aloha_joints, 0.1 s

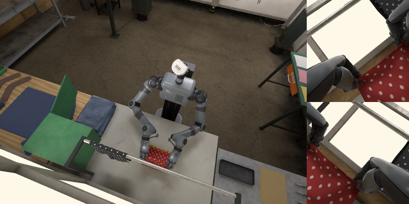R joints 39 32 -40 102 -4 -52 55, 704 -53 1042, 60 12 -79, 77 16 61, 0, tips 14 44 122, 24 50 125, 6 53 126, -13 48 121. L joints 27 24 -24 107 -5 -55 39, 693 133 1038, 59 -7 -80, -80 8 -60, 0, tips 13 -41 123, 24 -49 125, 6 -50 126, -13 -48 121. Torso joints 643. Base. Camera 924 36 2290, -50 -14 -86, -35 93 5
[0.465, 0.426, -0.420, 1.872, -0.079, -0.962, 0.675, 0.00, 0.013, -0.041, 0.123, 0.024, -0.049, 0.125, 0.006, -0.050, 0.126, -0.013, -0.048, 0.121, 0.674, 0.559, -0.706, 1.778, -0.074, -0.915, 0.963, 0.00, 0.014, 0.044, 0.122, 0.024, 0.050, 0.125, 0.006, 0.053, 0.126, -0.013, 0.048, 0.121, 0.643, 0.000, 0.000, 0.000]

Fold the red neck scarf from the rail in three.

[0.468, 0.405, -0.424, 1.787, -0.117, -0.874, 0.694, 0.00, 0.023, -0.080, 0.101, 0.022, -0.024, 0.111, 0.006, -0.035, 0.117, -0.013, -0.047, 0.121, 0.672, 0.528, -0.713, 1.690, -0.129, -0.835, 0.990, 0.00, 0.023, 0.081, 0.101, 0.022, 0.025, 0.111, 0.006, 0.037, 0.117, -0.012, 0.048, 0.121, 0.644, 0.000, 0.000, -0.001]
